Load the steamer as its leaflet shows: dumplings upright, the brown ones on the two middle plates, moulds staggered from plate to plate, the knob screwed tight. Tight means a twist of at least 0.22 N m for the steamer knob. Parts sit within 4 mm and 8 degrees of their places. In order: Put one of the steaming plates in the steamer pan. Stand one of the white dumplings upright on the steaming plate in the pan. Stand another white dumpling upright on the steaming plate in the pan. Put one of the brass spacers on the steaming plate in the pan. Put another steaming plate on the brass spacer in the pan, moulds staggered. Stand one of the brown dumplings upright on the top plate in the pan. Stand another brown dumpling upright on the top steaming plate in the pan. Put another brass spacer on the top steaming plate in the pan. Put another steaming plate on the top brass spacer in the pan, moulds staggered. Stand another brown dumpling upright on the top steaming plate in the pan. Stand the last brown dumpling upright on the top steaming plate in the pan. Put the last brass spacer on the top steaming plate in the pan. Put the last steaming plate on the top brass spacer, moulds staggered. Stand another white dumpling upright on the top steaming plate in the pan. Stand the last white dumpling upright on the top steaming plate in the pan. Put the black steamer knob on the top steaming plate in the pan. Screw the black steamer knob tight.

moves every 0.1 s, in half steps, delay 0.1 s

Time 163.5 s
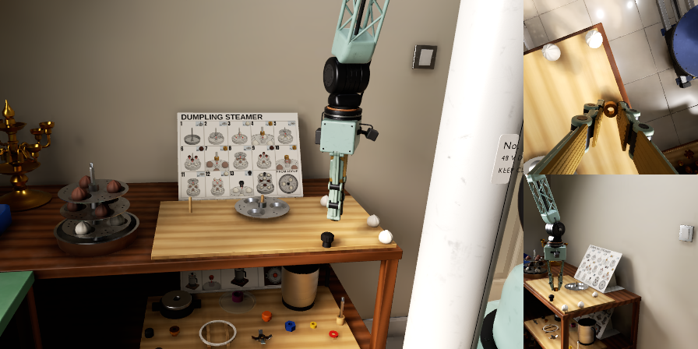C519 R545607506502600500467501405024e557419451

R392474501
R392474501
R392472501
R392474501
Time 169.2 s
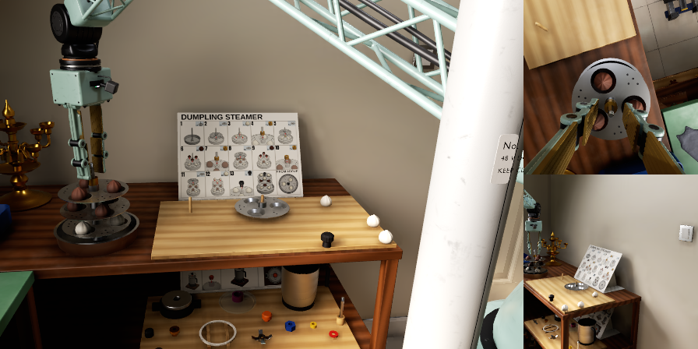C519 R392580507500600501475500403046e476456434

R517404507498480500500
R545424520498480500500
R571462535498480500500
R588504540498480498500
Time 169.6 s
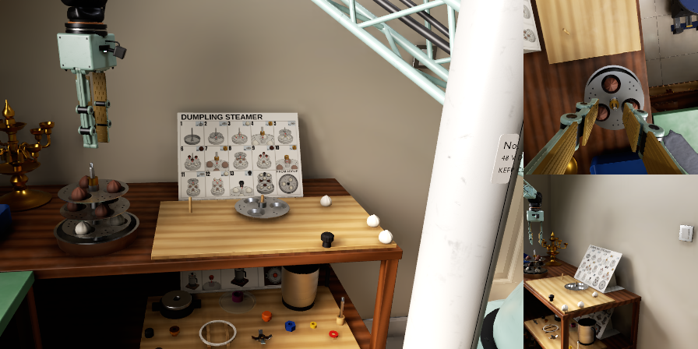C519 R401563511499600501490500400046e484446433

R594532543498482498500
R594538543500482498500
R594534541500480500500
R596536541500480498500
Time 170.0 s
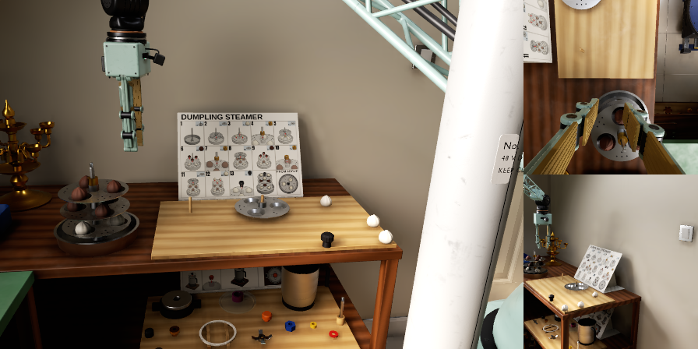C519 R421571521499600500506500400046e495441439

R596540543500482498500
R594538543500482498500
R596536543500480498500
R594536543500480498500
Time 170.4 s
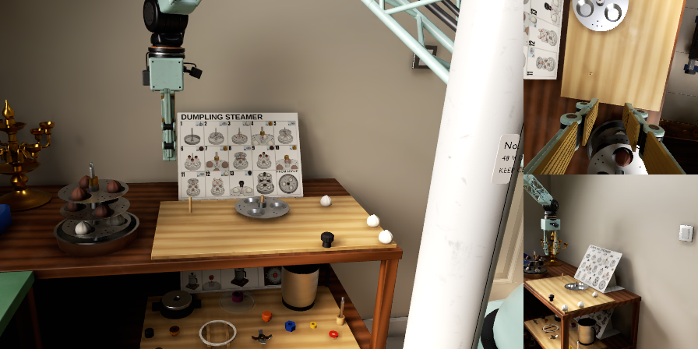C519 R443580530499600499521500402046e505440447

R594536541502482498500
R594538541502482498500
R594538543500480498500
R594538543500480498500
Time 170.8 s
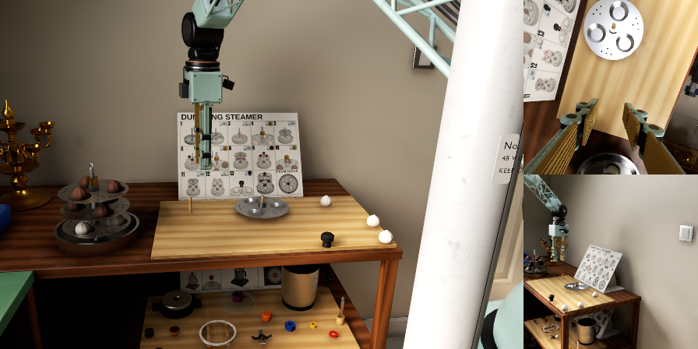C519 R463588540499600499536500407046e515441454

R596538543502482498500
R596536541502482498500
R594540541500480498500
R592540541500480498500
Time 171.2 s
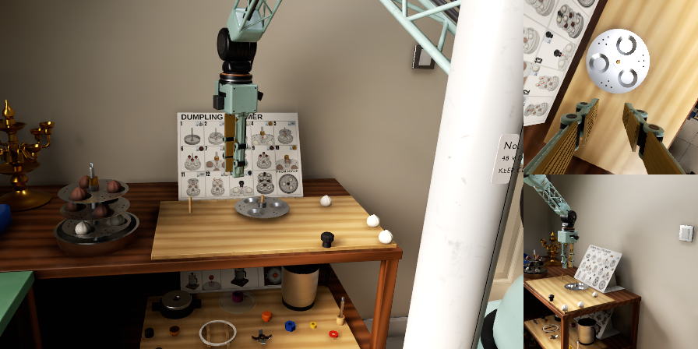C519 R482595548499600499548500412046e523442460

R583538539502482498500
R567538532502482498500
R545538520502484498500
R525534510502490498500
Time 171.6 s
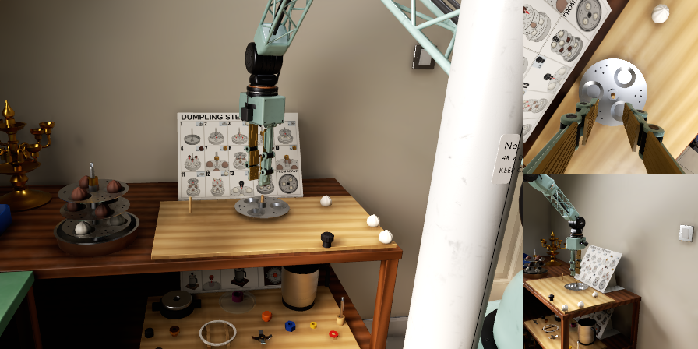C519 R500605556499600499561500421046e534449469

R510520504503494496500
R502508500
hold
hold
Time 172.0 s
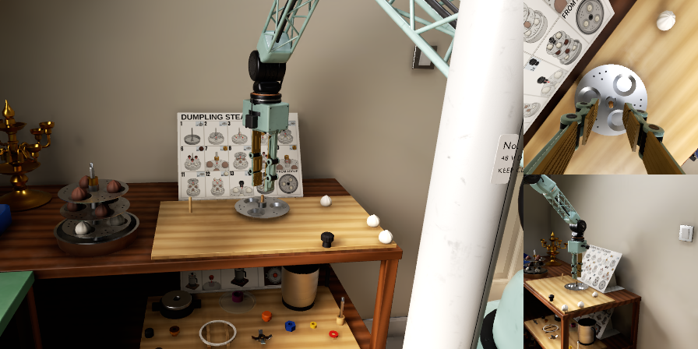C519 R501608556500600500564500423046e534450470

hold
R498524500
R498548498500502500500
R498560500
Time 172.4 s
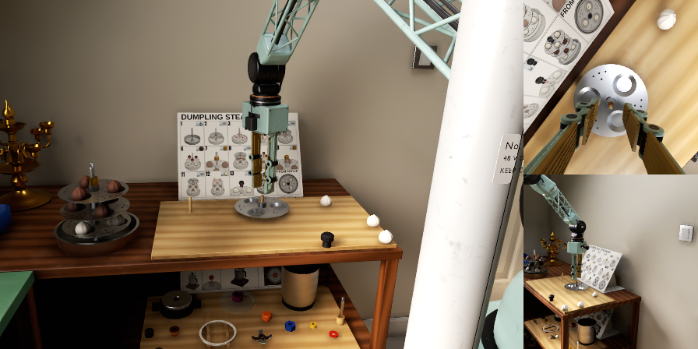C519 R501611556500600500563500422046e533451471

R500552500
R500538500
R500524500
R500508498
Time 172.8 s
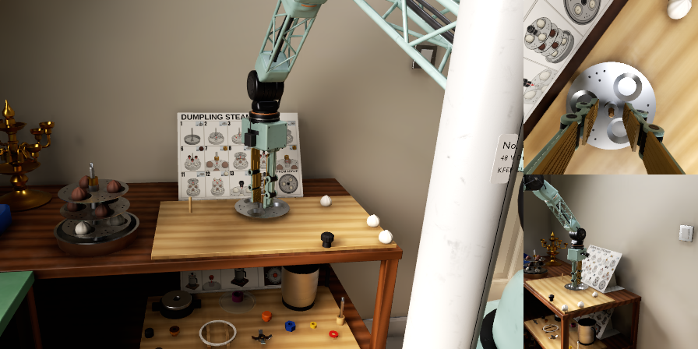C519 R501622556501600500563499422046e532459475

hold
hold
hold
R500500500500500500469
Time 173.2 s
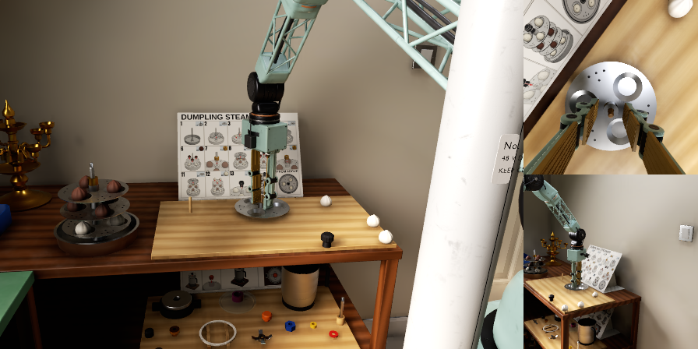C519 R501623556500600500563500422046e532459475

hold
hold
hold
hold
hold
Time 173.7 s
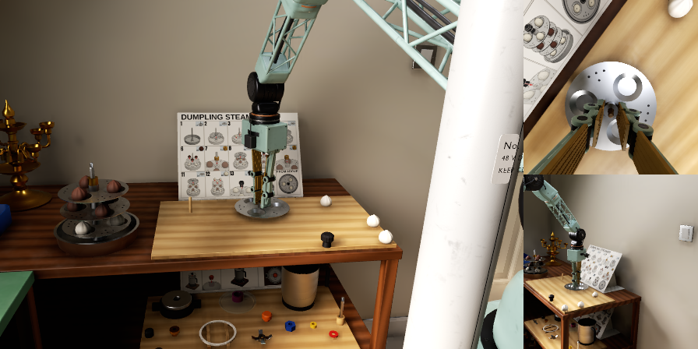C519 R501623556500600500563500422024e532459475

R500496500
R500480500
R500462500
R500444500
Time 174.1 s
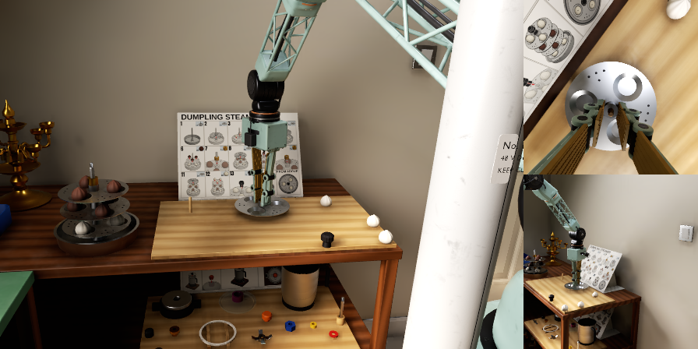C519 R501620556500600500563500422024e532458474

R500436500
R500444500
R500462502
R500484502
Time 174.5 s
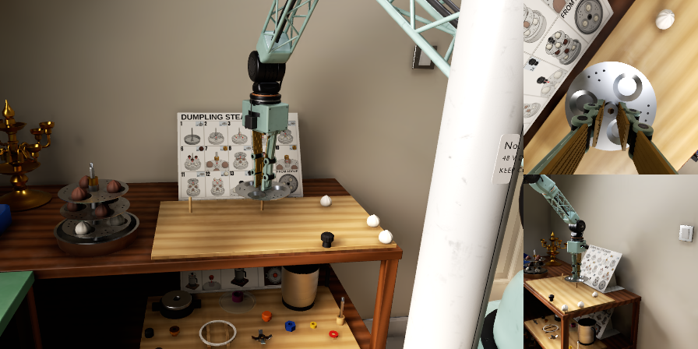C519 R501607556500600500563500422024e534449470

hold
hold
hold
R474486487500510500500
R446474474500520500500
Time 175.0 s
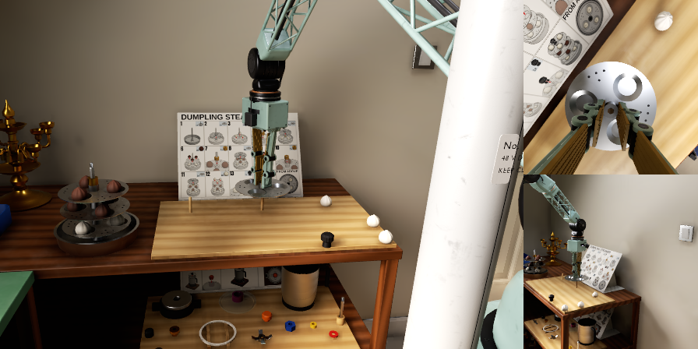C519 R501607556500600500563500422024e534449470

R421464464500524498500
R410460460500522500500
R404458457500522500500
R406456457500522502500
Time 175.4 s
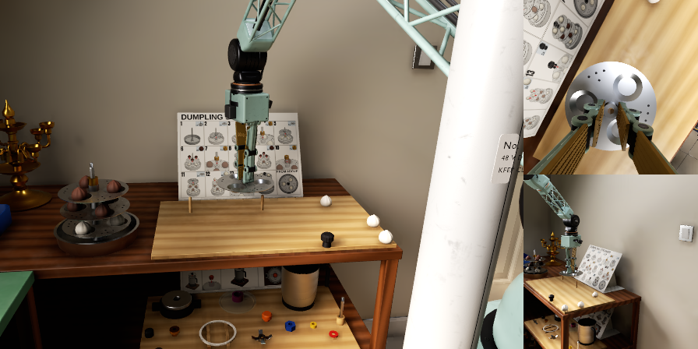C519 R482598548501600501547500412024e522443461

R408458459498522502500
R408458459498522502500
R406460459498522502500
R406458457498524502500
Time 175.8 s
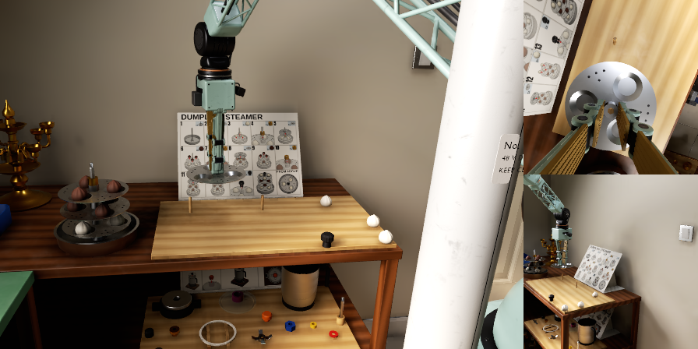C519 R464590540501600501532500405024e515441454

R406458459500524502500
R406458459500522502500
R406458459500522502500
R406458457498522502500
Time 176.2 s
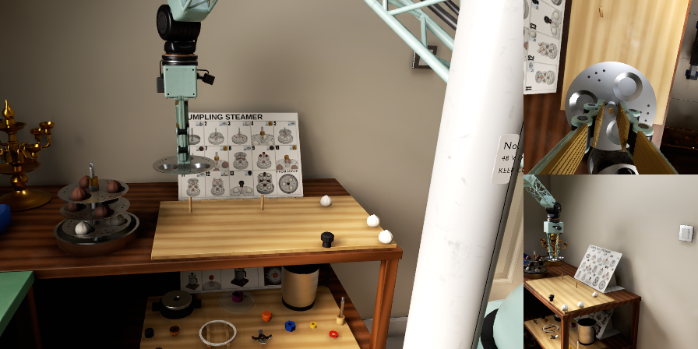C519 R443581530501600501515501401024e504440447

R404458457500522502500
R406460459500522502500
R406460457500522502500
R406462459500522502500
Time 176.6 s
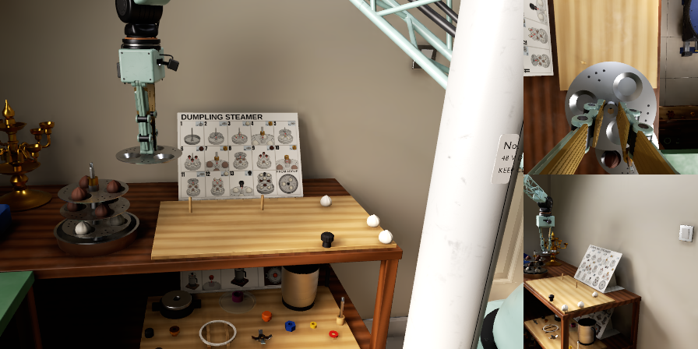C519 R420570520501600501495501400024e492442438

R404466457500522502500
R406476459500524502500
R417498463500524502500
R436518473499520504500
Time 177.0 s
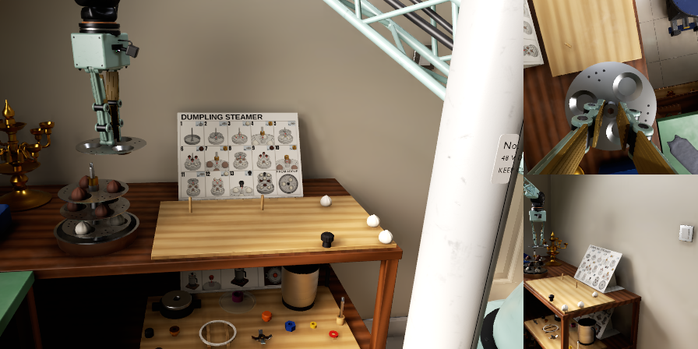C519 R399564510501600500476501403024e480449433

R462528485499514504500
R485526493499508504500
R498516500499504504500
R502504502500502502500
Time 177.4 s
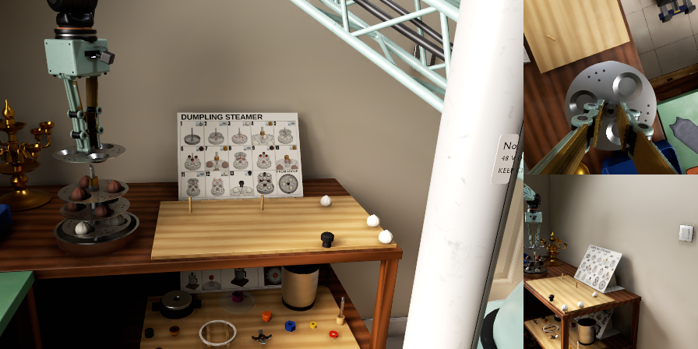C519 R392569507501600500467500406024e477453432

hold
hold
R500510498
R500520498
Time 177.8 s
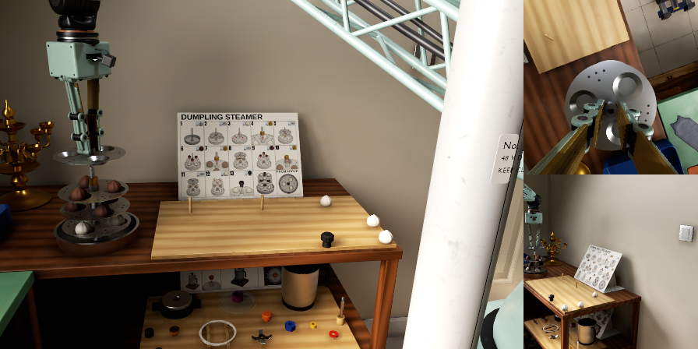C519 R392569507500600500466500406024e477453433

R500528500
R502526500
R500524500
R500520500
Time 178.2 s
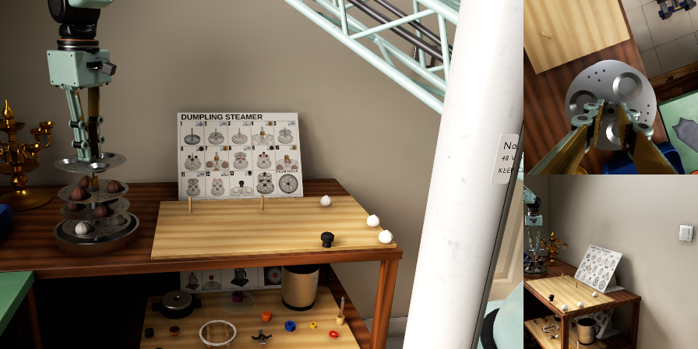C519 R392575507500600500466500406024e477454433

R500512500
hold
hold
R500510500
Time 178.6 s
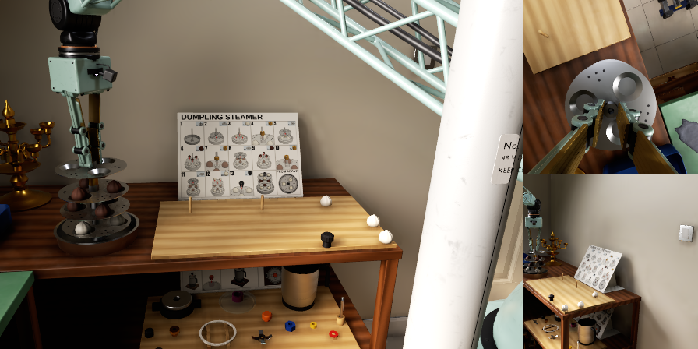C519 R392578507500600500466500406024e476455434

R500522500
R500524500
R500514500
R500504500
